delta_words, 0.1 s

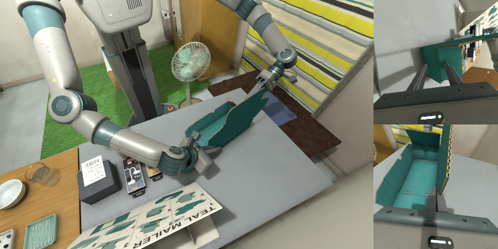R 88 619 335, 62 62 48, 59 3 -81, 2. L 235 579 525, -62 64 -45, -52 -77 -38, 55. Base. Camera 661, -5 80 60, 100 6 0

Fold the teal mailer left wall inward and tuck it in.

R right 1 down 3 away 1 tipnear 1 tipleft 1 close 2 L left 18 up 3 near 12 tipaway 6 tipright 9 open 3 B500500500
